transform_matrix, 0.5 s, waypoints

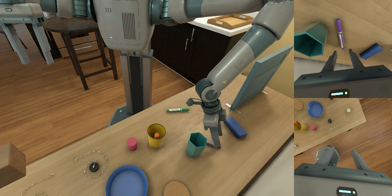R 507 -179 383, 14 2 -99, 20 -98 1, 75. L 476 529 63, 12 41 -90, -96 28 0, 50. Camera 879 293 622, -72 -15 -67, -21 98 0
right matrix: 0.969 0.203 0.139 0.507 0.201 -0.979 0.023 -0.179 0.141 0.005 -0.990 0.383; gripper: 0.075
left matrix: -0.248 -0.961 0.120 0.476 -0.869 0.275 0.411 0.529 -0.429 -0.002 -0.904 0.063; gripper: 0.050

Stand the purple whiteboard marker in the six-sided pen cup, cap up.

right matrix: 0.970 0.202 0.139 0.507 0.200 -0.979 0.023 -0.179 0.141 0.005 -0.990 0.383
left matrix: -0.259 -0.962 0.092 0.457 -0.906 0.275 0.323 0.475 -0.336 0.001 -0.942 0.049; gripper: 0.027
